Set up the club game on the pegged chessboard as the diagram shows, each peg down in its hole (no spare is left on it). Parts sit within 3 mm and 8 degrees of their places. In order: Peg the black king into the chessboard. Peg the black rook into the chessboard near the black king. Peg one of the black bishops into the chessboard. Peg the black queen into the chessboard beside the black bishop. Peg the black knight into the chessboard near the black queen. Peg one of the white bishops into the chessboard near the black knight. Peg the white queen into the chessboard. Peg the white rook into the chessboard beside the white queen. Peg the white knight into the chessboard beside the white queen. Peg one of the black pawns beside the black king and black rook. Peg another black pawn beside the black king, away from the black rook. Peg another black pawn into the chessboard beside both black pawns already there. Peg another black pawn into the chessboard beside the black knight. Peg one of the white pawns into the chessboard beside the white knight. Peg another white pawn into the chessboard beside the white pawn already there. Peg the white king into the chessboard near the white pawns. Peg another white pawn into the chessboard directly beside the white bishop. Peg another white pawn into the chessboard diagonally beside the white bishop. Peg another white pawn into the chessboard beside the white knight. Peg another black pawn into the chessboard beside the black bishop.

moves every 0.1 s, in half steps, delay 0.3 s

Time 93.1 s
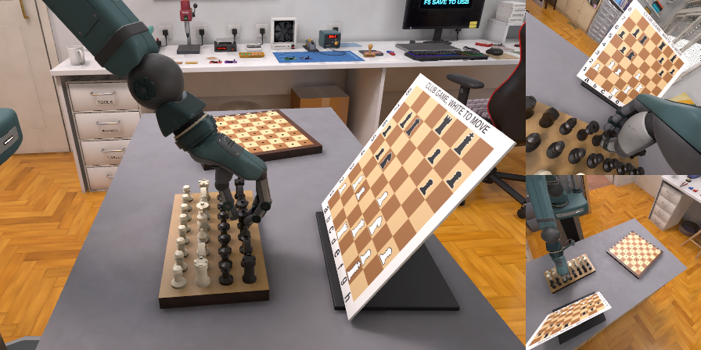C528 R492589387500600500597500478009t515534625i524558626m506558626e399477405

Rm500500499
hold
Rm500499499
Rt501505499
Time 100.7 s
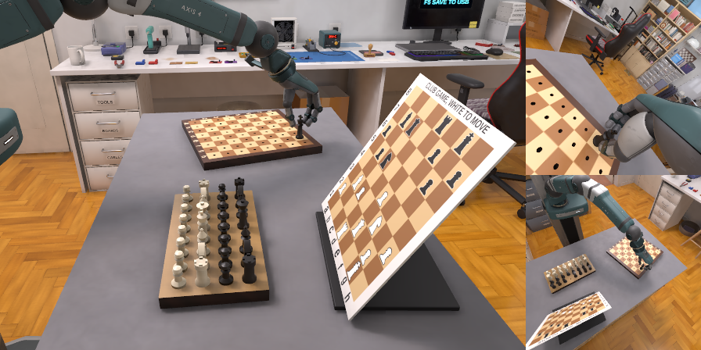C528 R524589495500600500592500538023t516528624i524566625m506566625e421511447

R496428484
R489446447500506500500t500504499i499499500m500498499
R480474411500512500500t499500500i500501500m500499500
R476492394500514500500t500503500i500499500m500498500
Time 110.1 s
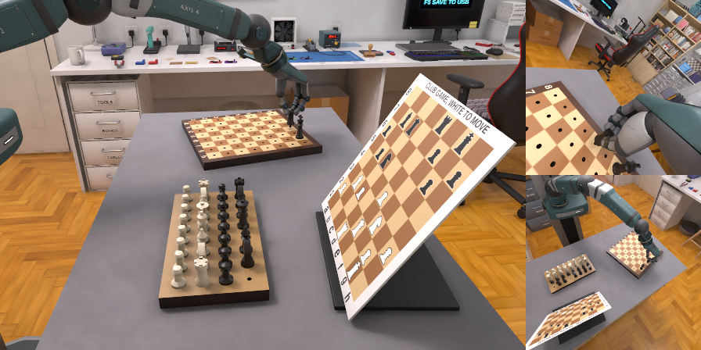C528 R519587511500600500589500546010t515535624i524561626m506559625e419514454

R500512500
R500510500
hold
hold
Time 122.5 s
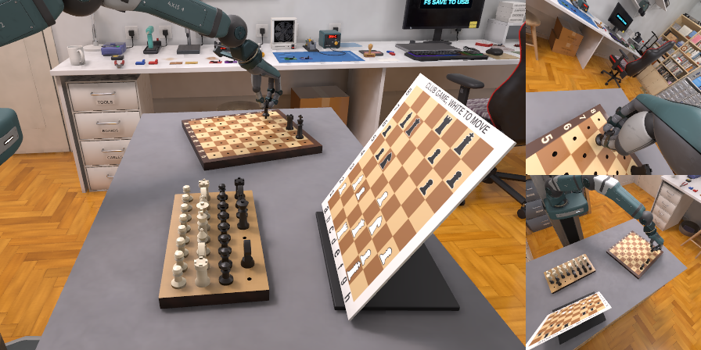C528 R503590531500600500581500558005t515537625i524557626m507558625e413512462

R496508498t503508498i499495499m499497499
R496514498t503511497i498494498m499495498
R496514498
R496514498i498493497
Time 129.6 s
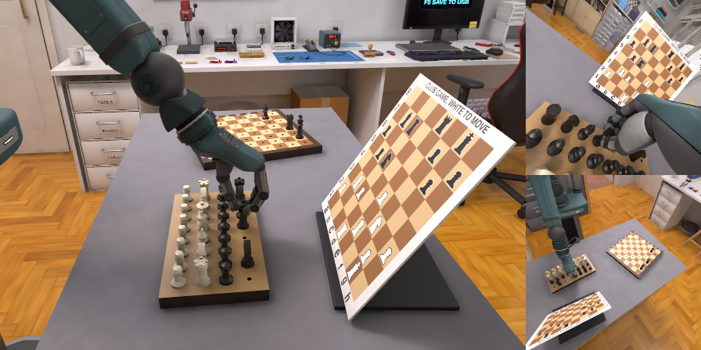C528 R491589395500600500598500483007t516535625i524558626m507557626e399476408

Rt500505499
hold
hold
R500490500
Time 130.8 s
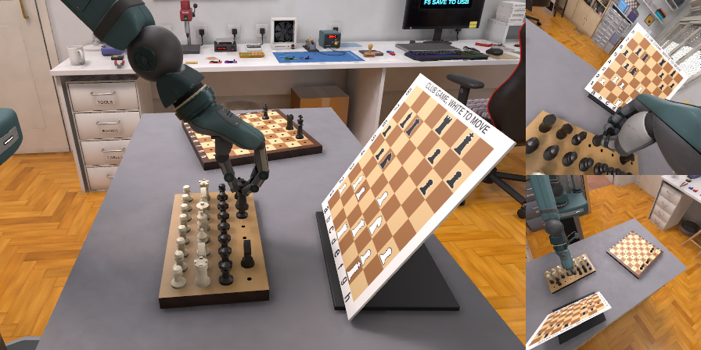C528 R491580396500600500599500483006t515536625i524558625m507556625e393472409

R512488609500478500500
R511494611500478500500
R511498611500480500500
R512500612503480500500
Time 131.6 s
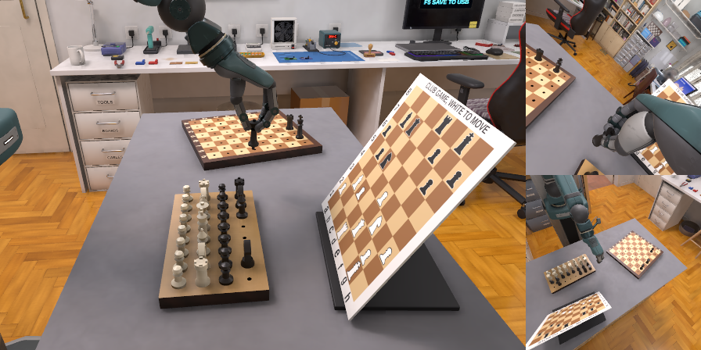C528 R496568436500600500599500511006t515536625i524558625m507556625e392471421

R511500611502482499500
R511500611502484499500
R509500612500484500500
R511500611500484500500
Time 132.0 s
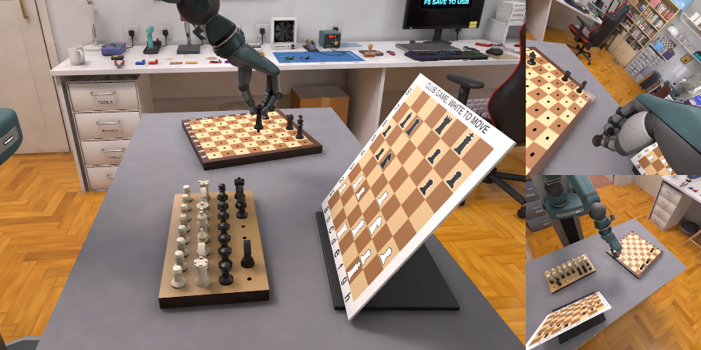C528 R498568456500600499597500524006t515536625i524558625m507556625e396474429

R511500611502484499500
R511502611502484499500
R510504609500484500500
R510510609500486500500
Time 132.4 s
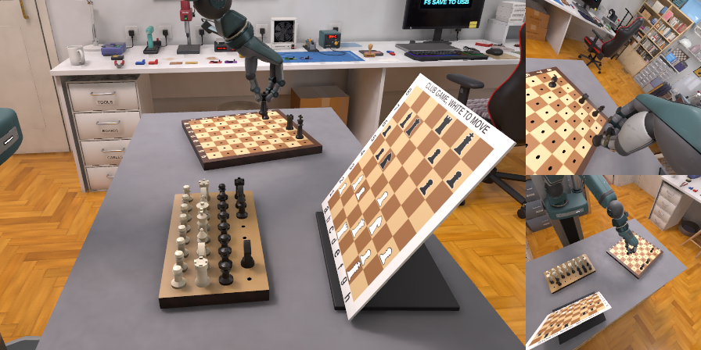C528 R501568482500600500593501537006t515536625i524558625m507556625e401480438

R510520606502486499500
R509536597502488499500
R506548584502490499500
R504556556502494499500
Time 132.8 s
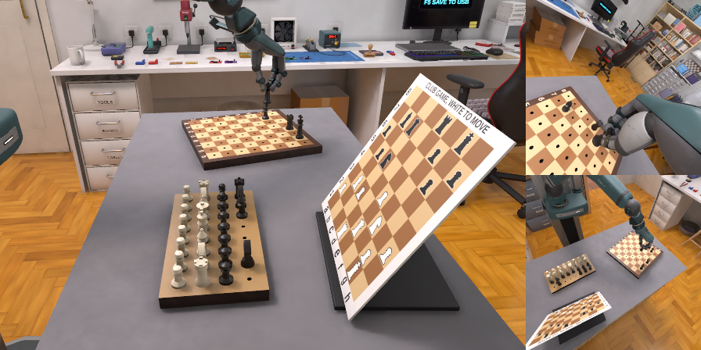C528 R504569505499600499588501548006t515536625i524558625m507556625e406490448

R503554528
R500544510
R500530503
R498516501
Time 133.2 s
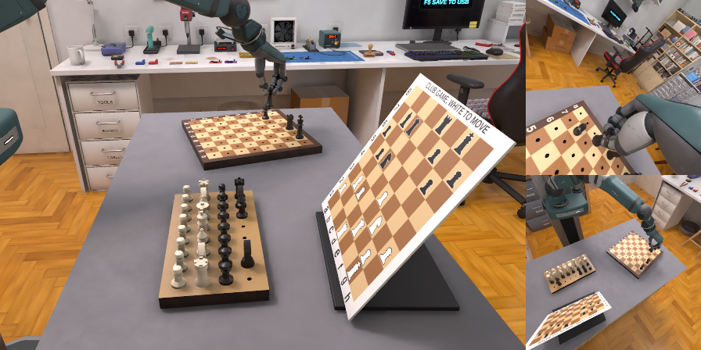C528 R506577521499600500584501554006t515536625i524558625m507556625e412504457

hold
hold
hold
R502502499
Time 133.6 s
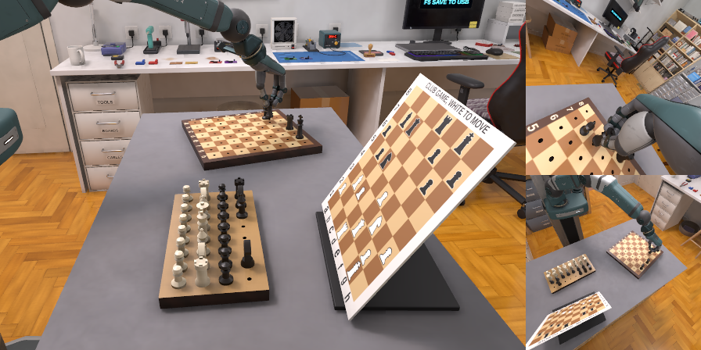C528 R506586524500600500584500554006t515536625i524558625m507556625e413507458

R503504498
R503506498
R502508499
R500510500
R499510498
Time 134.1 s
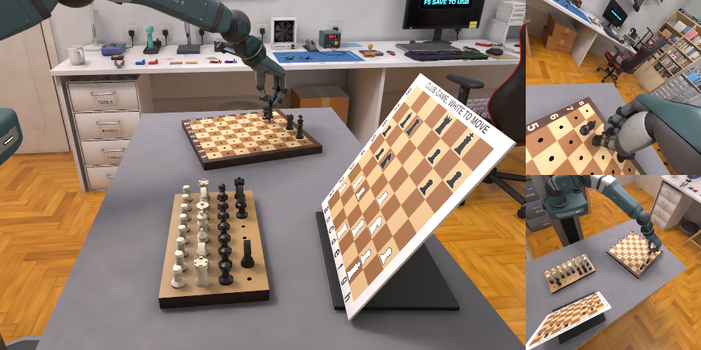C528 R506586523500600500584500554006t515536625i524558625m507556625e413507458

R499508498
hold
R500504500
hold
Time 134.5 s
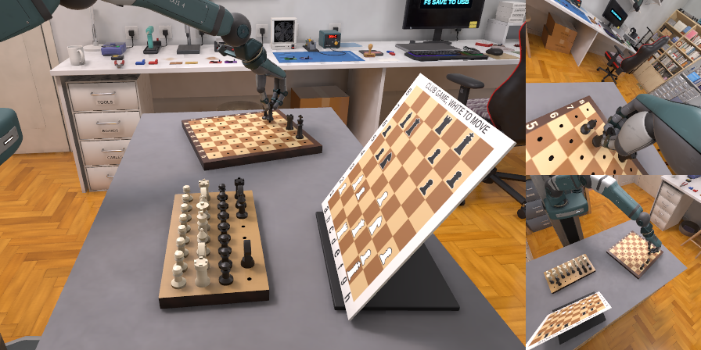C528 R506588523500600500584500554005t515536625i524558625m507556625e413508459

Rt499507498i500496499
R497508500t500511497i499494499m499496499
R494512499t500512496i499494498
R494514499m500495498
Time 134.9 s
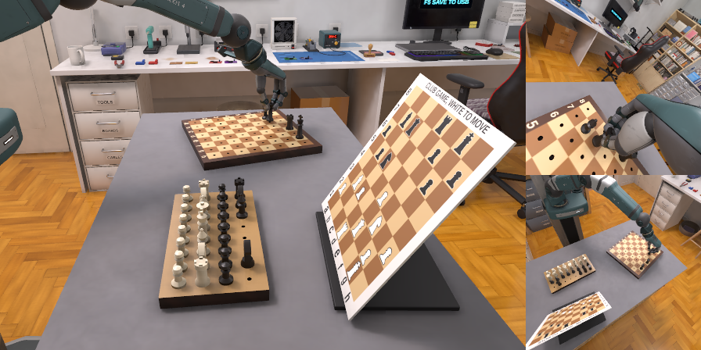C528 R506588523500600500584500554005t515536625i524558625m507556625e413508459

R497512500
R497510500i499494498
hold
hold
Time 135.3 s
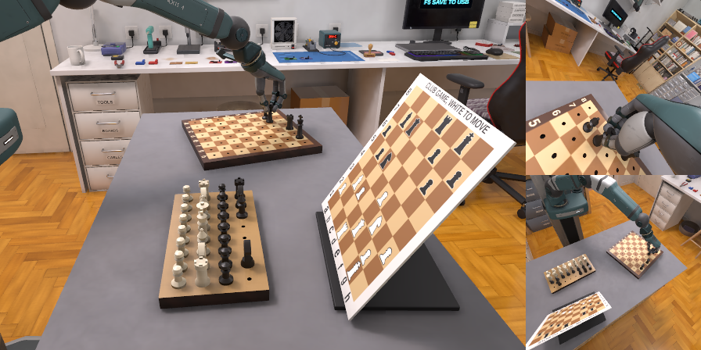C528 R506589523500600500584500554004t515538624i524557626m506556625e413508459

R498506501
R497502500t500508498i499496499m500497499
Rt500503500i500499500m500499500
R498502501t500499500i500501500m500501500
Rt500497500i500503500m500503500
Rt500495500i500505500m500505500
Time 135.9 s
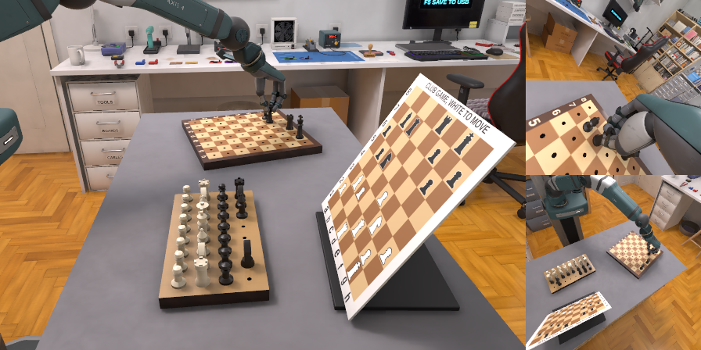C528 R506590523500600501584499554004t515537624i525557626m507556625e413508459

Rt500489499i500511499m500512500
Rt500491499i499510499m500513500
Rt500495500i499505500m500507501
Ri499500500m500501500
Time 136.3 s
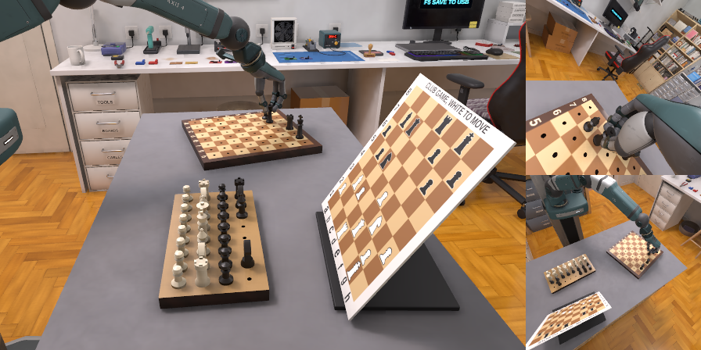C528 R505590523500600500584500554010t515534625i525561626m507558625e413508459

Rm500498500
Ri500499500
hold
hold
R498496501
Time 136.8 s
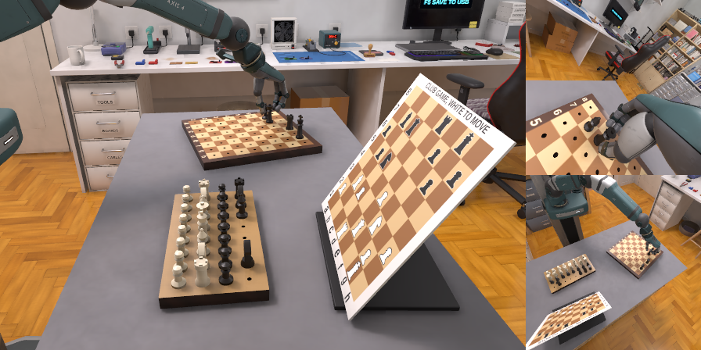C528 R505590523500600500584500554027t515526625i524568625m507569625e413508459

R498488501
R498474501
R500462497
R498450477500502500500
R497442451500506500500t500501499m500501500
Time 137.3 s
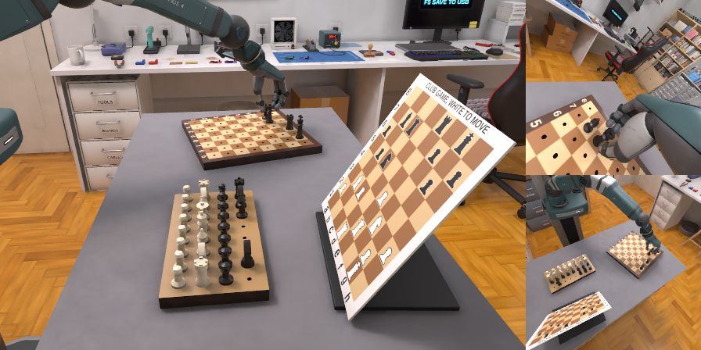C528 R505588523500600500584500554026t515526625i524568625m507567625e413508459

R494454420500510500500t500505499i500499500m500499500
R493474399500512500500t500501500i500498500
R492490390498514501500t500503500i500499500
R494494389498514501500t501506498i499497499m500497499
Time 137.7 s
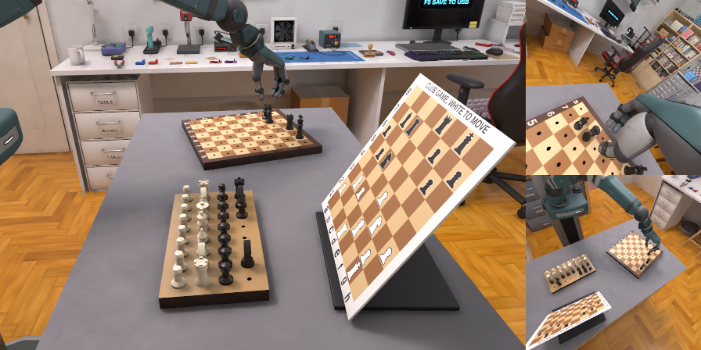C528 R505577517500600501586499552026t515527624i524568625m507568625e410500455

R494498386498516501500t500501500i500499500m500499500
R492500387500516500500t500497501
R494500386500518500500m500501501
R494498386498518501500
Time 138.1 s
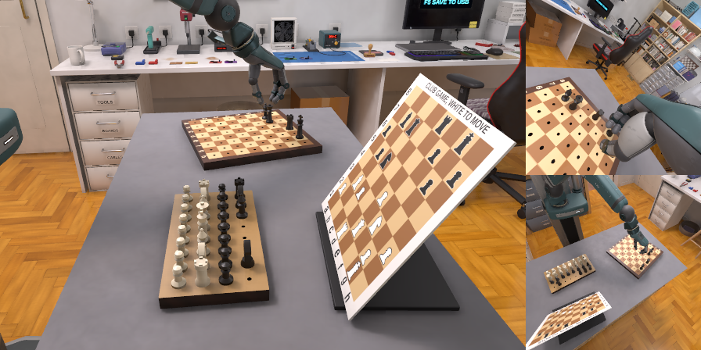C528 R503575496500600500590500544020t515531624i524566625m507566625e406488445

R494500386498518501500
R494500386498518501500
R493500384498520501500
R493500384498520501500
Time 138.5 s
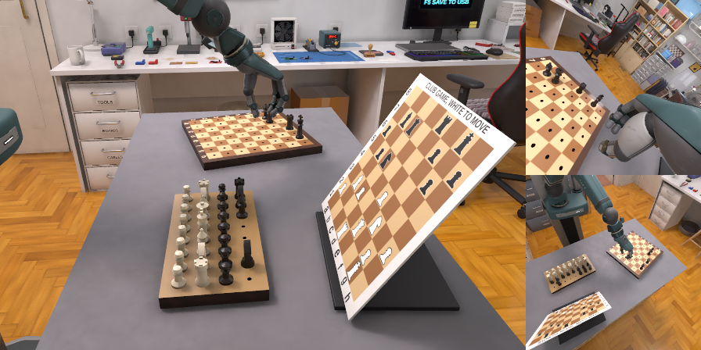C528 R501575473500600501595499532022t515528625i524566625m507566625e402480435

R493500384500520500500
R493500384500520500500
R493500384498520501500
R494500386498520501500
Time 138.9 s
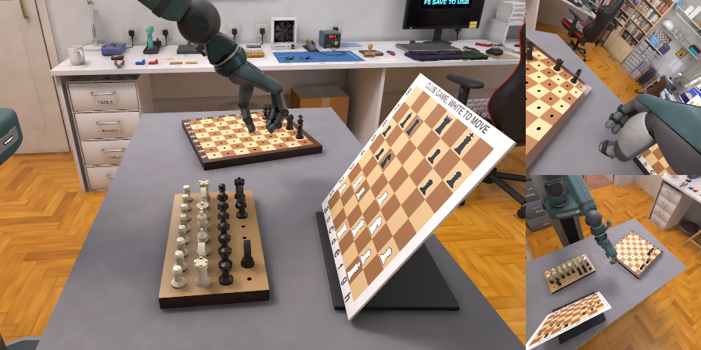C528 R499575446500600500599500517023t515528625i524566625m507566625e399476426

R493500384500522500500
R493500384500522500500
R492500383498520501500
R492500383498520501500
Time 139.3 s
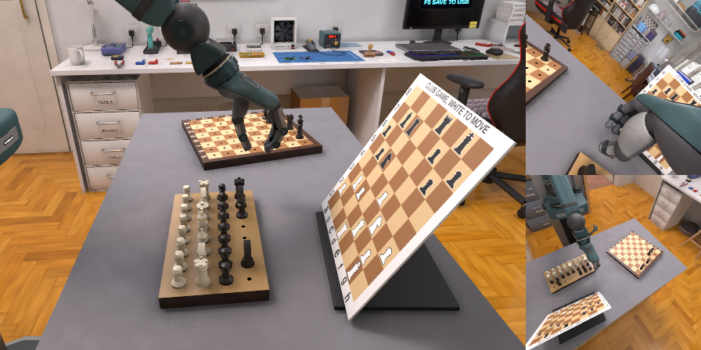C528 R498575423500600500600500501023t515528625i524566625m507566625e396473418

R492500383500522500500
R493500384499522498500
R492502387499520498500
R492506393498518501500
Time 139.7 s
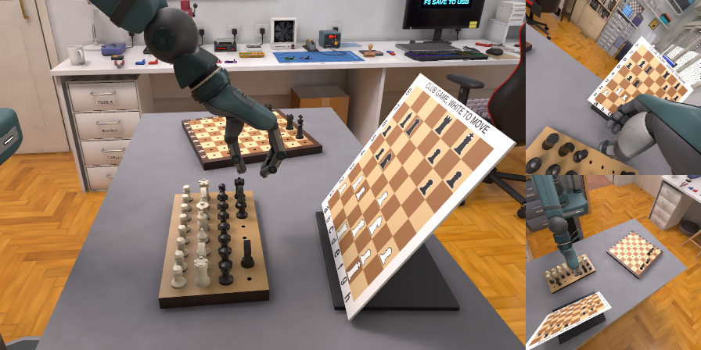C528 R496575399500600500599500485023t515528625i524566625m507566625e395473411

R492510410498516501500
R494510430500512500500
R495516459
R498520480500502500500
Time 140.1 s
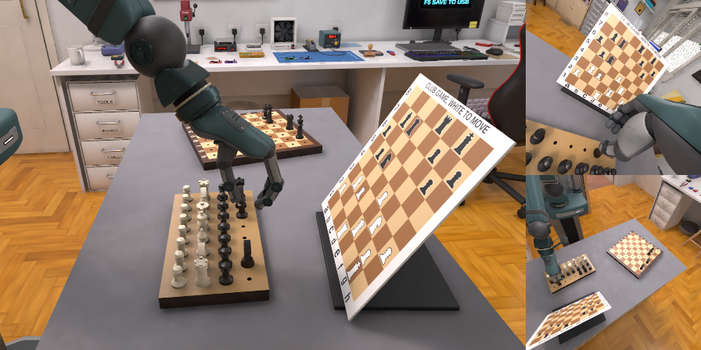C528 R494576377500600500596500471023t515528625i524566625m507566625e395474403

R500514493
hold
hold
R500518500
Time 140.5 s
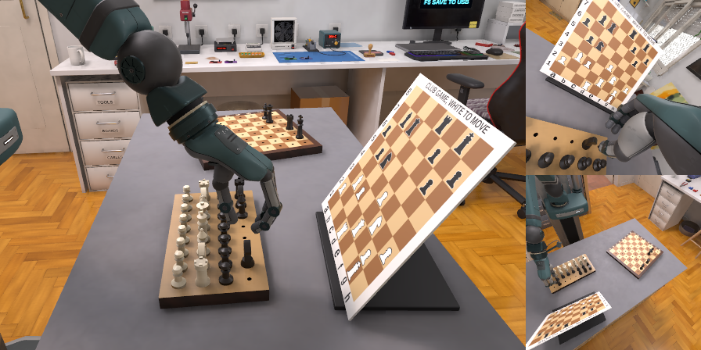C528 R494580369500600500594500467023t515528625i524566625m507566625e397476399

R500536500
R500542500
R500538500
R498532501
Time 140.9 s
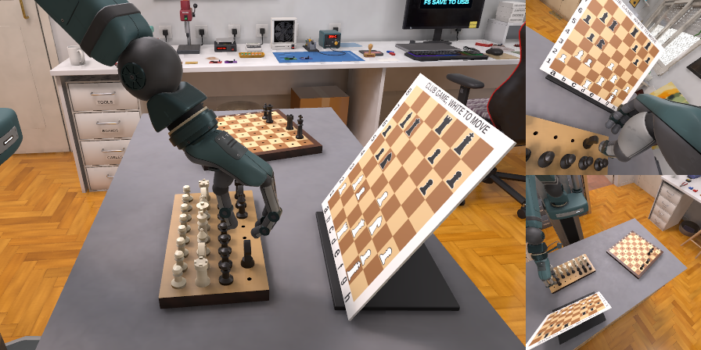C528 R494582369500600500594500467023t515528625i524566625m507566625e398477399

R498526501
hold
R500504500
hold
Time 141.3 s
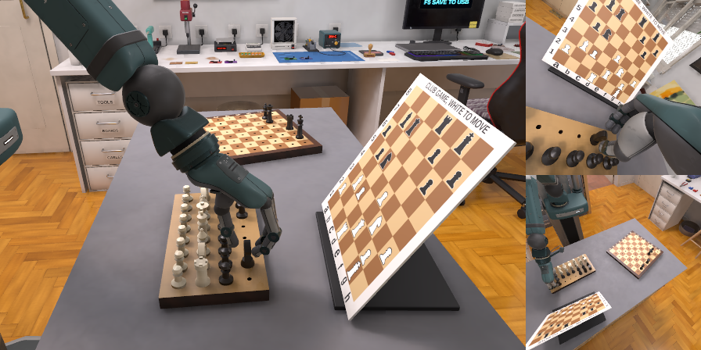C528 R494590369500600500594500467023t515528625i524566625m507566625e402480398

Rt500506500i500496500m500495500
hold
Rt500506500i500496500m500495500
Rt500505500i500496500m500495500
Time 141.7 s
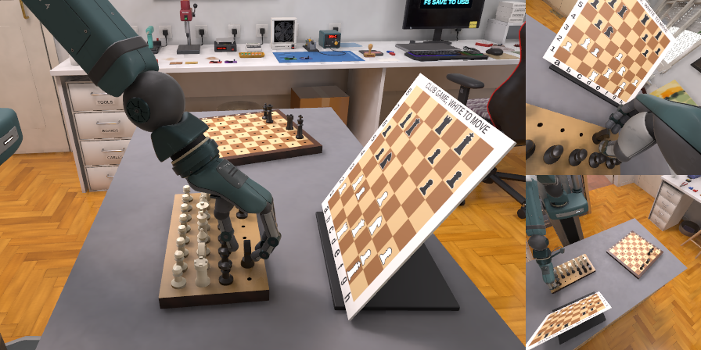C528 R494591369500600500594500467023t515528625i524566625m507566625e402481397

Rt500505500i500496500m500495500
Rt500505500i500496500m500494500
Rt500505500i500495500m500494500
Rt500500499i499500500m500494500
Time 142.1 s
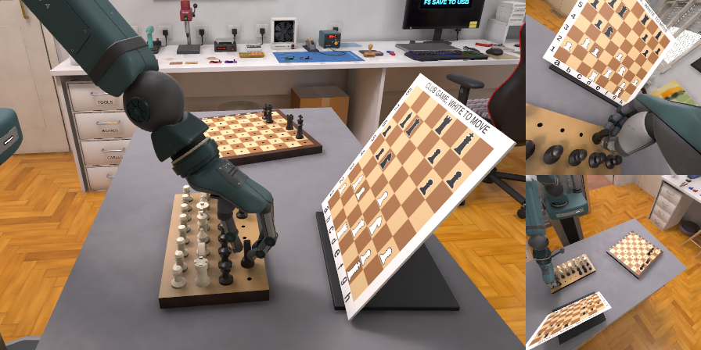C528 R494591369500600500594500467009t515536625i524560625m507559626e402481397

Rt500505498i499498499m500498499
R500500500500500500500t501512496i499495498m499497497
Rt501514495i499494498
R500500500t501512496
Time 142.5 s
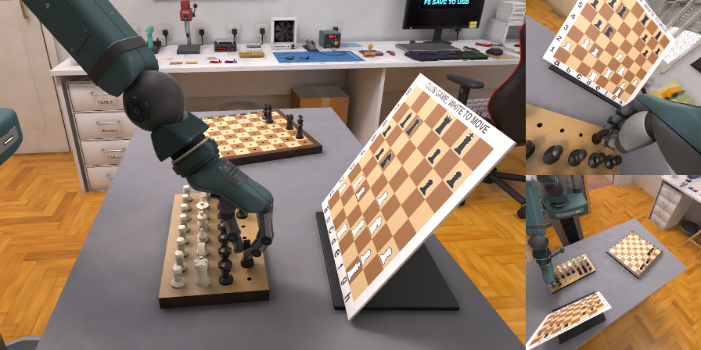C528 R494591369500600500594500467004t515537625i524558626m507554626e402481397

Ri498493498
Rt502509497i498492497
hold
hold
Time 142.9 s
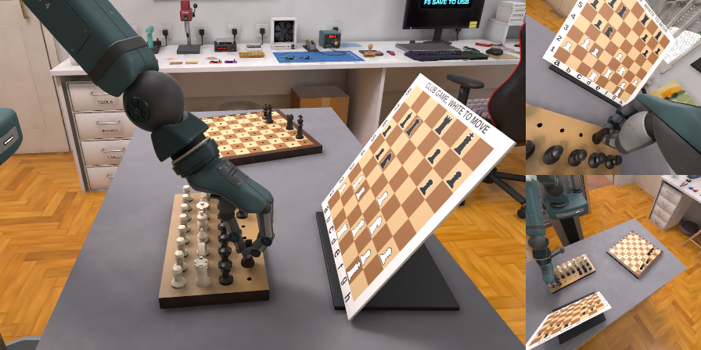C528 R494591369500600500594500467000t515541624i524559626m506552624e402481397

R500490500
R500476500
R500460503
R500450510500498500500
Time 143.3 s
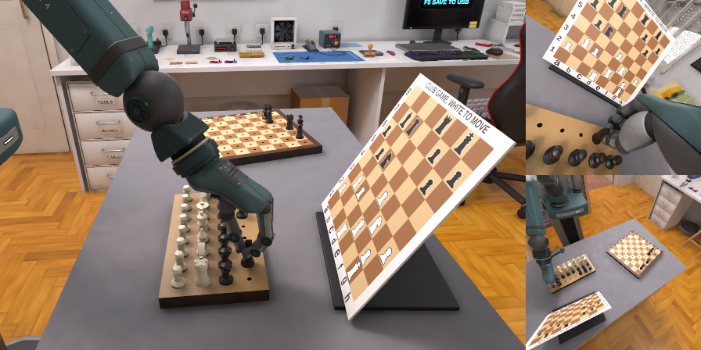C528 R494591369500600500594500467000t515540624i523559625m506552624e402481397

R501438532500494500500
R498432556500490500500
R497442581500486500500m501500500
R497458598500482500500
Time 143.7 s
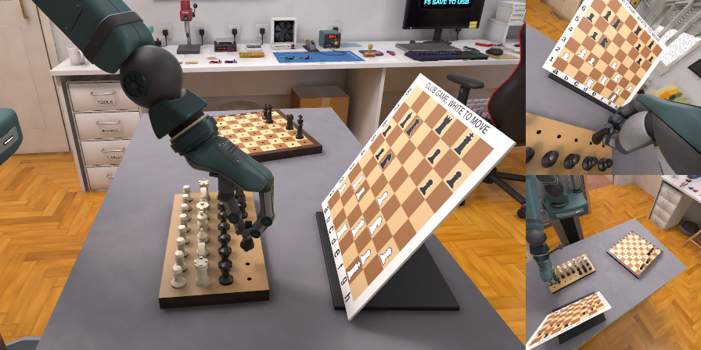C528 R494582371500600500595500468000t515540624i523559625m506552624e399477399

R500476609501480502500t502510496i499491497m500499500
R499486612501480502500t502512496i499490497
R499494614500480500500t502513495i498489496m499498499
R497500616500478500500t502514495m500497499
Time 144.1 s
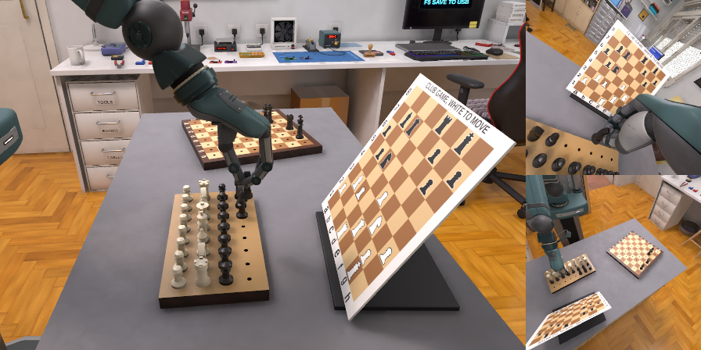C528 R493571388500600500598500479000t515540624i524559625m507552624e392471406

R498500617500478500500
R498500617500478500500
R499500614500478500500
R499500614501480502500
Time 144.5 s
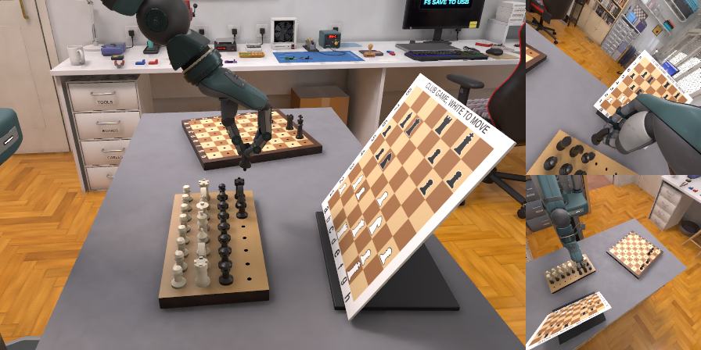C528 R493570412500600500600500495000t514541624i524558626m506552624e390469413

R498500617503480500500
R498500617502478499500
R497500616500478500500
R497500616500480500500
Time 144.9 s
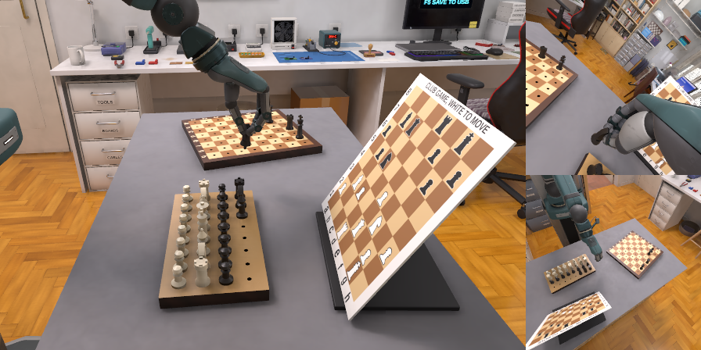C528 R493570432500600500600500509000t515541624i524558626m506552624e390470420

R497500616502480499500
R495500617502480499500t503512496m500499500
R495500617500480500500t503514495i497489495
R496500614500480500500m500498499
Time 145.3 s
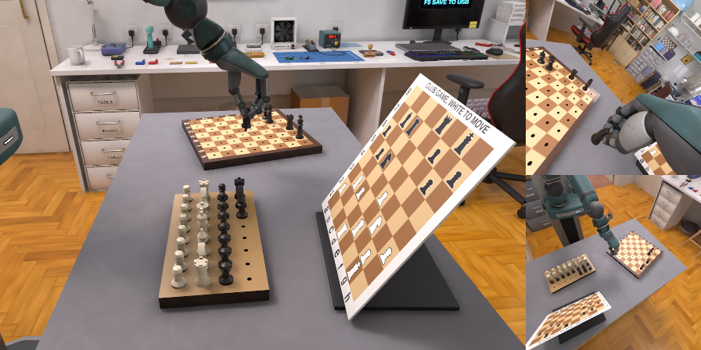C528 R493570456500600500597500524000t515541624i524558626m506552624e392472427

R496500614500482500500i498488496
R496502614502482499500t503512495i498489496
R496510614502484499500t503511496m499500500
R496518611502484499500t503513496m500499500
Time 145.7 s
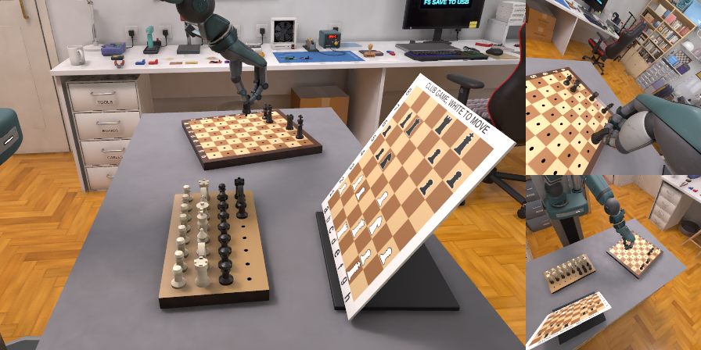C528 R492570483500600499591501540000t515541624i523558625m506552624e395475436

R496534604500486500500t503514495i498488496
R496548590500488500500
R496556562502492499500m500498499
R497556534502496499500
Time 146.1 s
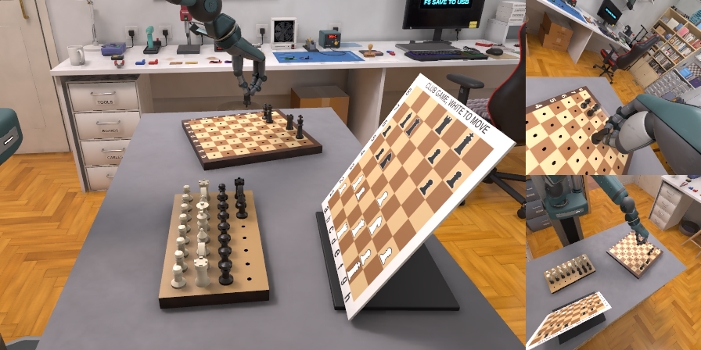C528 R492573506500600500586500551000t515541624i523558625m506552624e399482446

R498546511t503512496i498489496m500499500
R500532503t503509497i498490496m500501500
R500516500
Rt503510497
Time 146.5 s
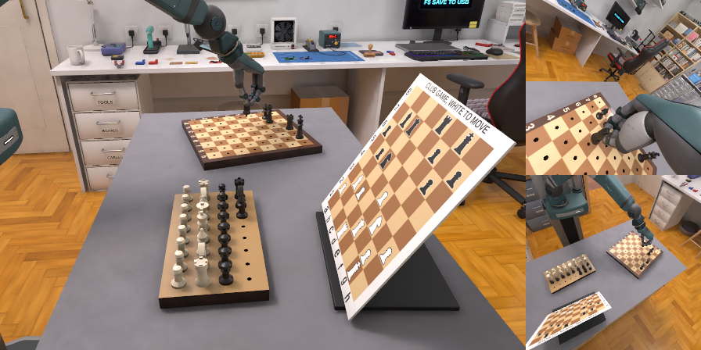C528 R491584518500600500583500556000t515541624i524558626m507552624e404491454

hold
hold
R502500496
R503502493
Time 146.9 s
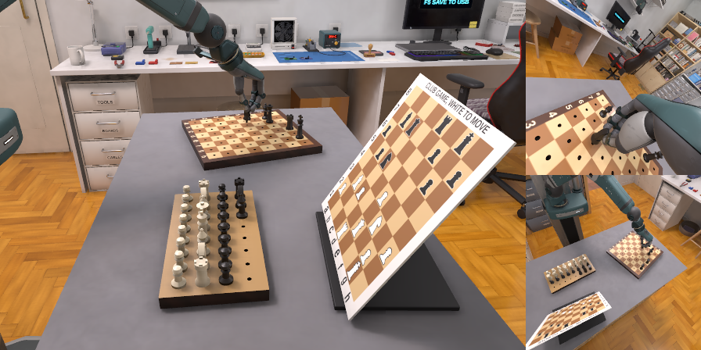C528 R492587518500600500583500556000t515540624i525558625m507553624e405493455

R503502493
R502502496
R502506499
R500510500
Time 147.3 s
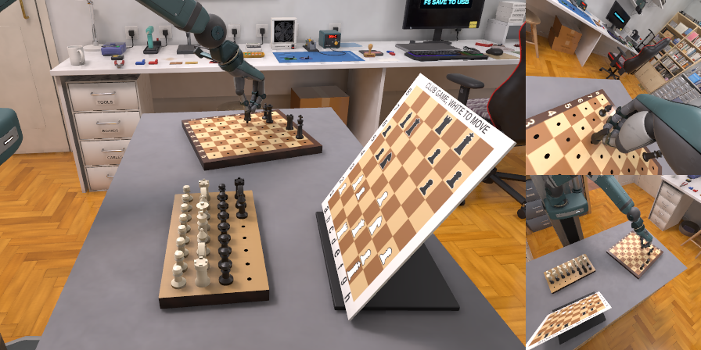C528 R492588517500600500583500556000t515540624i525558625m507553624e405493455

R499510498
R499510498
hold
Rt505512496i497490496
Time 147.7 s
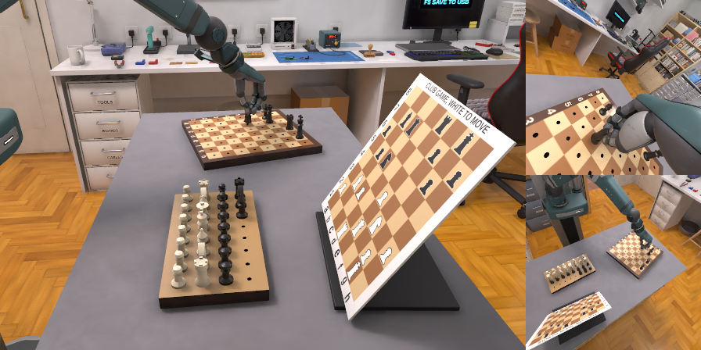C528 R492589517500600500583500555000t515540624i525558625m507553624e406494455

Rt505513495i497489496m500499500
Rt505515494i497488495m500498500
hold
R500504500t505514495
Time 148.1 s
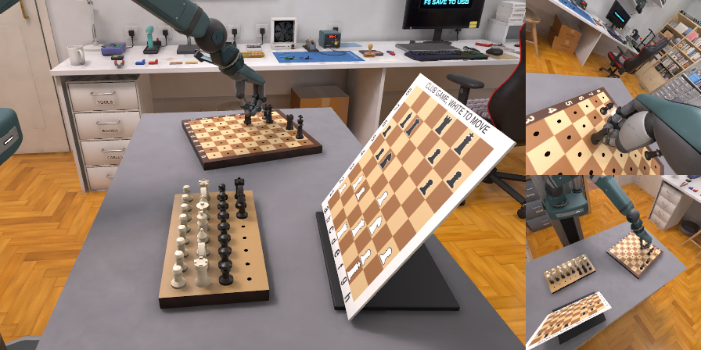C528 R492590517500600500583500555000t515541624i524558625m507553624e406494455

R500506500
R500506500
hold
hold
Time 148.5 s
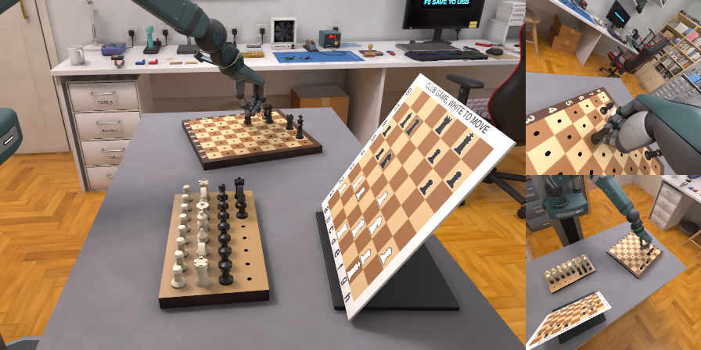C528 R492590517500600500583500555000t515541624i524558625m507552625e406494455

hold
R497502500t505517493i497486494m499498499
R493504500t505518493
R493504500
R494504502i497485494
